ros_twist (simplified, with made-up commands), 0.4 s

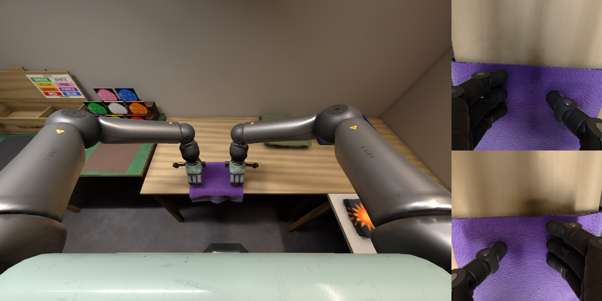R 508 -54 781, 0 -1 -100, -100 1 0, 45, tips 0 -32 145, 23 30 146, 0 30 147, -23 31 147. L 507 149 781, 0 1 -100, 100 -1 0, 45, tips 0 32 145, 23 -30 147, 0 -30 147, -23 -31 147. Base. Head 0 52. Camera 130 1 1489, 61 0 -79, 0 -100 0

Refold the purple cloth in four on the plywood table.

right_twist: {linear: {x: 0.030, y: -0.001, z: 0.001}, angular: {x: 0.00, y: 0.00, z: 0.00}}
right_gripper: {position: 0.045}
right_thumb: {thumb_x: 0.000, thumb_y: 0.000, thumb_z: 0.000}
right_index: {index_x: 0.000, index_y: 0.000, index_z: 0.000}
right_middle: {middle_x: 0.000, middle_y: 0.000, middle_z: 0.000}
right_ring: {ring_x: 0.000, ring_y: -0.003, ring_z: 0.000}
left_twist: {linear: {x: 0.028, y: 0.000, z: 0.002}, angular: {x: 0.00, y: 0.00, z: 0.00}}
left_gripper: {position: 0.045}
left_thumb: {thumb_x: 0.000, thumb_y: 0.000, thumb_z: 0.000}
left_index: {index_x: 0.000, index_y: 0.000, index_z: 0.000}
left_middle: {middle_x: 0.000, middle_y: 0.000, middle_z: -0.003}
left_ring: {ring_x: 0.000, ring_y: 0.000, ring_z: 0.000}
cmd_vel: {linear: {x: 0.000, y: 0.000}, angular: {z: 0.000}}
head: {pan: 0.00, tilt: 0.00}
